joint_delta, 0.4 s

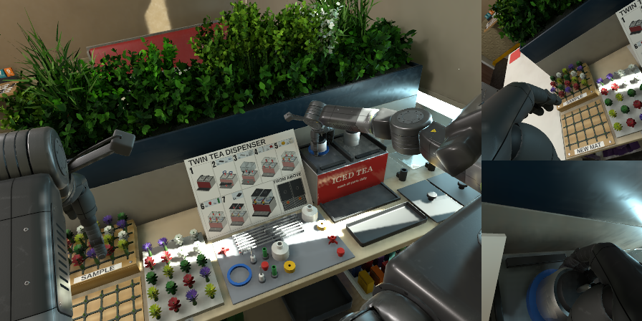R joints 89 16 -103 31 64 -71 77, 702 -315 975, -1 -1 -100, 58 -81 0, 71, tips 14 4 124, 21 91 125, 4 90 125, -12 84 122, -27 83 111. L joints 9 113 22 93 110 -81 12, 378 464 1313, 0 0 -100, -100 0 0, 96, tips 15 12 123, 21 -106 124, 4 -106 125, -13 -107 122, -28 -104 102. Torso joints 343. Base. Camera -88 405 1670, 74 -36 -56, -51 -85 -13

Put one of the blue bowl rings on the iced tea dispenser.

R498495465495527518508485t500521499i499487500m501492499r500500500l499503499 B500500500
